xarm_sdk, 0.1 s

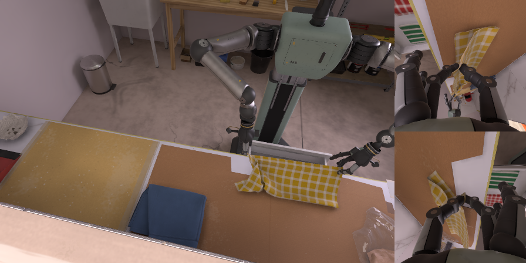R 539 -204 958, 34 13 -93, -94 -1 -34, 0, tips 0 -1 143, 23 78 145, 0 10 148, -23 78 145. L 536 241 960, 30 -46 -84, 94 2 33, 0, tips 0 7 145, 23 -77 145, 0 -9 148, -23 -77 146. Base. Camera 1230 -285 1979, -59 -14 -79, -23 97 1
right.set_servo_cartesian([539.1, -203.5, 957.7, -160.0, 6.9, -86.9])
right.set_gripper_position(0)
right.move_thumb(0.0, -1.1, 143.4)
right.move_index(23.0, 77.6, 144.9)
right.move_middle(0.0, 10.0, 148.0)
right.move_ring(-23.0, 77.5, 144.7)
left.set_servo_cartesian([535.9, 241.0, 960.1, 158.4, 25.8, 81.2])
left.set_gripper_position(0)
left.move_thumb(0.0, 6.8, 145.1)
left.move_index(23.0, -77.1, 145.5)
left.move_middle(0.0, -8.5, 148.2)
left.move_ring(-23.0, -77.3, 145.6)
base.move(0.0, 0.0, 0.0)

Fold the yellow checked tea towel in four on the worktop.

right.set_servo_cartesian([515.8, -203.5, 940.2, -160.2, 9.5, -86.0])
right.move_thumb(0.0, 19.6, 130.6)
right.move_index(23.0, 78.1, 144.8)
right.move_middle(0.0, -28.0, 122.5)
right.move_ring(-23.0, 77.9, 144.6)
left.set_servo_cartesian([512.8, 240.6, 942.3, 157.8, 26.2, 80.9])
left.move_thumb(0.0, -5.5, 139.6)
left.move_index(23.0, -76.8, 145.7)
left.move_middle(0.0, 12.8, 137.7)
left.move_ring(-23.0, -77.2, 145.7)
base.move(0.1, 0.0, 0.0)
